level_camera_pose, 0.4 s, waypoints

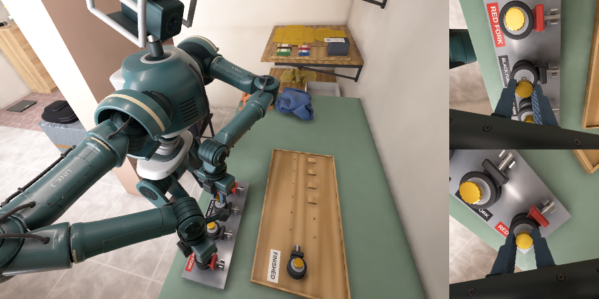R -112 621 239, 0 100 0, 68 0 -73, 25. L -64 603 412, -1 100 0, 81 1 -58, 24. Base. Camera 703, -5 68 73, 100 7 0
R472655310500600500568500427025 L484651353499600500581501442024 B500500500

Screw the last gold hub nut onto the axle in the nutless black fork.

R472655310500600500576500434035 L484653353500600500582500442012
